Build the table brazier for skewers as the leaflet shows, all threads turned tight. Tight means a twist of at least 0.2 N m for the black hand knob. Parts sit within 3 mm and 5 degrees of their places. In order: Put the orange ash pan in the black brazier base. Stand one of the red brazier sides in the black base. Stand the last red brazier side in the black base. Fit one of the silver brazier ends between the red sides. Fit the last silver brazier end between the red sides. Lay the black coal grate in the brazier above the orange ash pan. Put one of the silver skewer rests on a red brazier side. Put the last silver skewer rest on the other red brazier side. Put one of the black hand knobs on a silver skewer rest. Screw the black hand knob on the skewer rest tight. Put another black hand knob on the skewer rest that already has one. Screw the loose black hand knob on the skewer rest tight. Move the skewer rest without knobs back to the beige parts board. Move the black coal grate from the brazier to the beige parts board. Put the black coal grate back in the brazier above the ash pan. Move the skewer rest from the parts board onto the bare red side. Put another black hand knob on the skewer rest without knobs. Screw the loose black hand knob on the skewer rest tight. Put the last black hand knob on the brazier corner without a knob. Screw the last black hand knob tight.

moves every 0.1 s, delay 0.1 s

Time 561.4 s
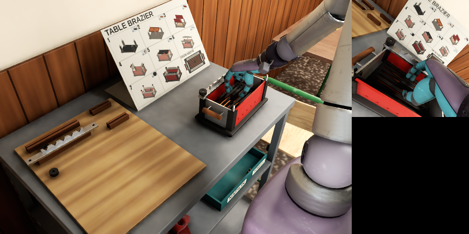C540 R550665470487599499419490558033t515523625i524571626m508571625r490540566l479539560e591551401

R498466498m499506500
R488462495500501499500m498499501
R474461490m499494501
R456470484500502499500m500493500
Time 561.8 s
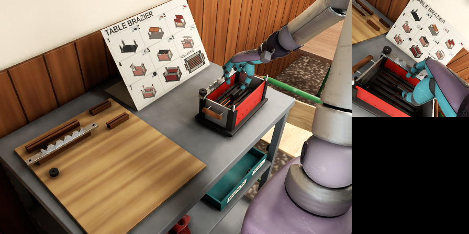C540 R549656470488599499419490558038t515522625i524571626m507579625r490540566l479539560e588546394

R441482480500502498500
R431492477500502498500
R427497476500502498500
R426499475500502498500
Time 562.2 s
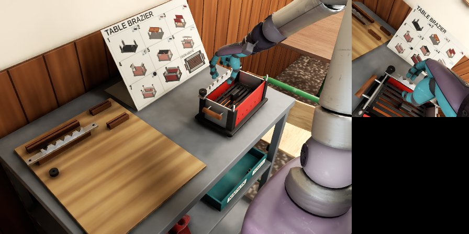C540 R531648464490599499420492560035t515522625i524571626m507573625r490540566l479539560e579542386

R426499475500503499500
R425499475501503499500
R425499474501503499500
R425499474501502498500
